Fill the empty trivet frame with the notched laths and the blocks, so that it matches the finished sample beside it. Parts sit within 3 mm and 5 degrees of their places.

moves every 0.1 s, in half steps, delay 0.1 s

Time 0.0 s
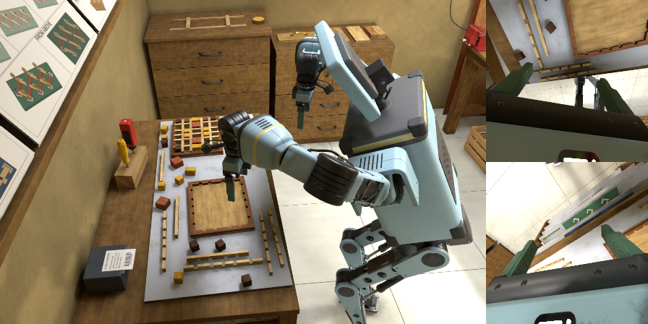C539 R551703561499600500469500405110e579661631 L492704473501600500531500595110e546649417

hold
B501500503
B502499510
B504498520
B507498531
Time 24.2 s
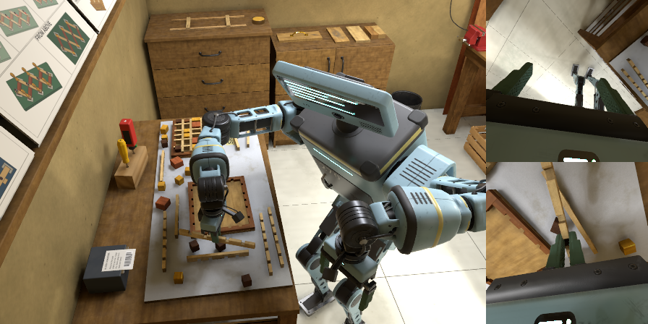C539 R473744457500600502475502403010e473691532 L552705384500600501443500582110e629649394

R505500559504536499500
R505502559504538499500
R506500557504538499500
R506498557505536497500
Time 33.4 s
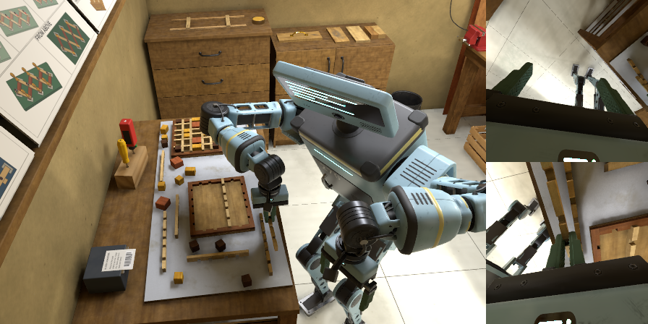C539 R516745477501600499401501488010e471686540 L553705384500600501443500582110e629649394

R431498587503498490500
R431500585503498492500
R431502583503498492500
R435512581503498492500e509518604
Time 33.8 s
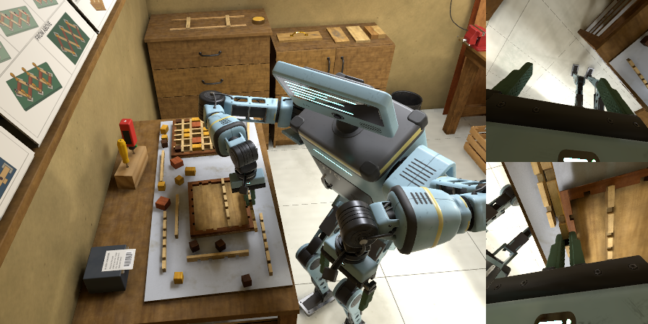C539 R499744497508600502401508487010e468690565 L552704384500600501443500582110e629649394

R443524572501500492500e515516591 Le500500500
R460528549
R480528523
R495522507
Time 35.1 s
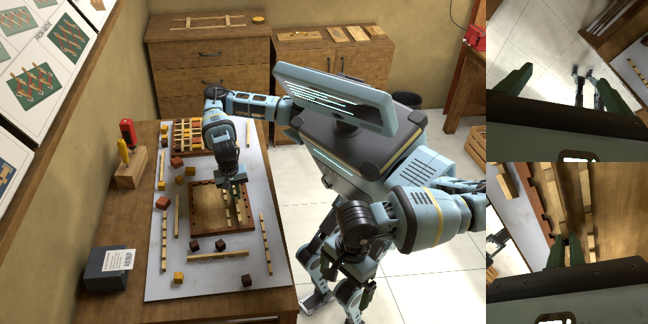C539 R488753511513599502402513487010e470695585 L552704384500600501443500582110e629649394

R500510500
R501506496
R501502494
R499504496
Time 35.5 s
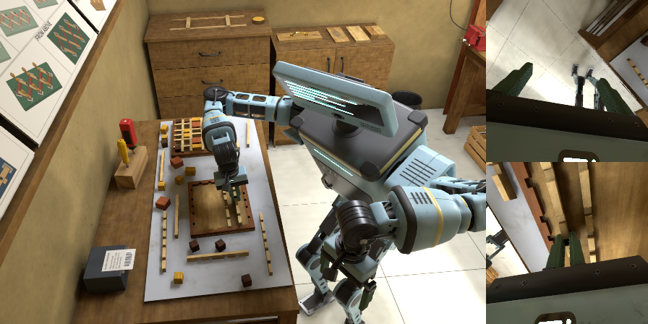C539 R488754511513599502402513487010e470696585 L552704384500600501443500582110e629649394

R496504497
R492504497
R490504499499500504500
R492506499496500512500
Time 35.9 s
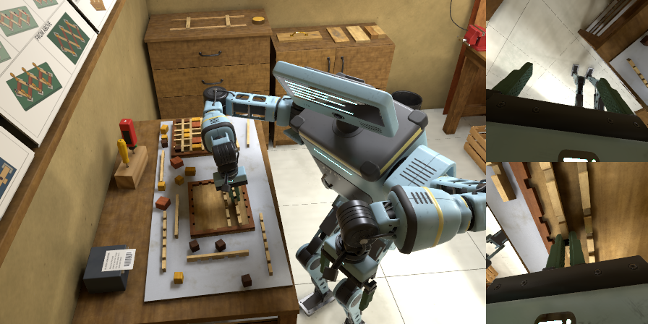C539 R487754510513599502402513486010e470697585 L552704384500600501443500582110e629649394

R496508499497500520500
R498512500497500518500
R500512500498500512500
R500510500499500508500
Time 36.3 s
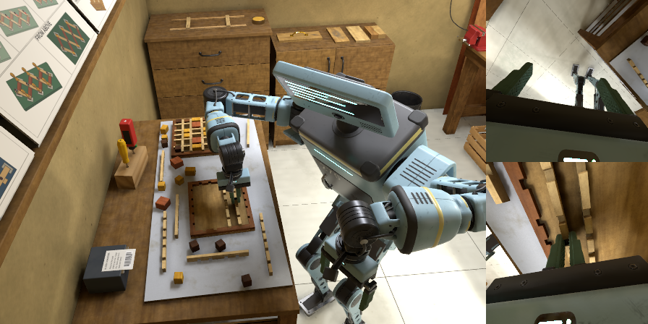C539 R487756510502600500401502486010e470697585 L552704384500600501443500582110e629649394

R500506500
hold
hold
R500500500500500500500
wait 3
R500500500500500500510
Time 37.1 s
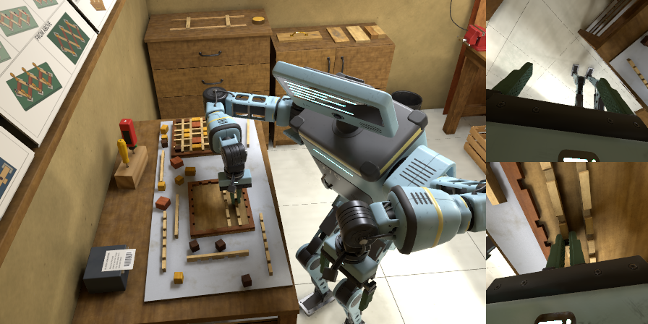C539 R487757510499600500401499486010e470697584 L552705384500600501443500582110e629649394

R500500500500500500508
hold
hold
R500496500
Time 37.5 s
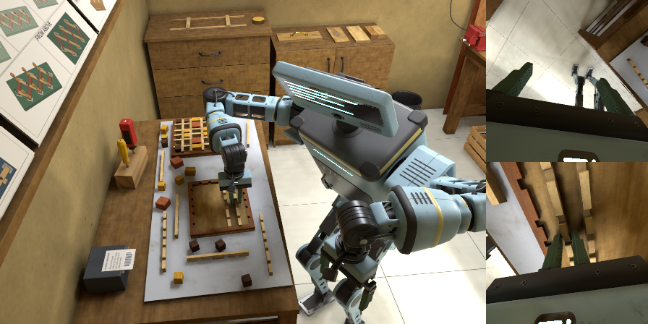C539 R487757510499600500401499486018e470697584 L552704384500600501443500582110e629649394

R500484500
R503468496
R511446481
R522438461500500500503
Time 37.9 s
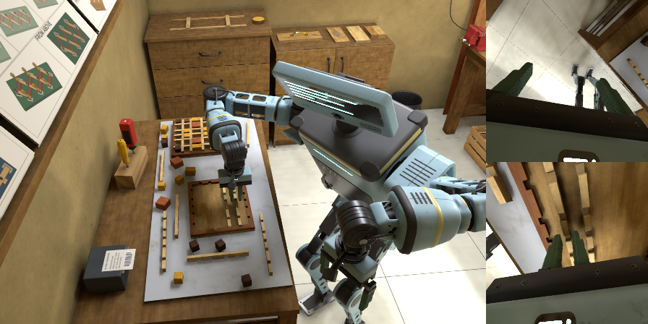C539 R488752510499600500401499486018e470695584 L552704384500600501443500582110e629649394

R534456432500502500500
R545480414e487478399
R548494406500502500500e494484390
R548500406500504500500e502488389
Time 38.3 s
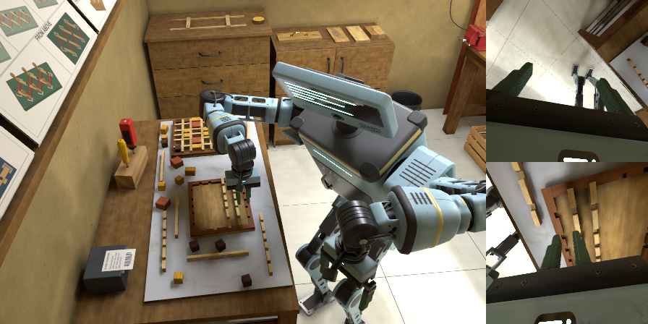C539 R496744495499600500401499487021e468690568 L552705384500600501443500582110e629650394

R548500406498504500500
R550506408
R548508410498502500500
R542512421
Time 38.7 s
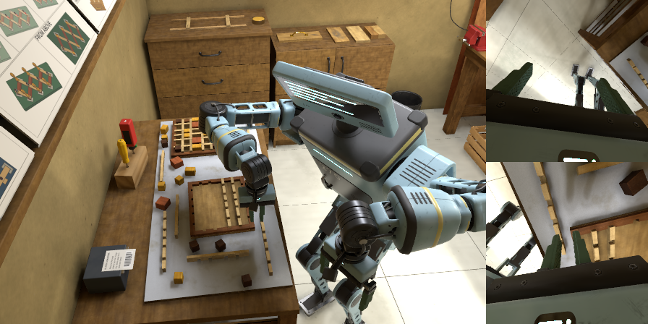C539 R506744474499600500401499489021e470689544 L552705384500600501443500582110e629649394

R528518448498502500500
R514520474
R503512490
R500504498500500500500
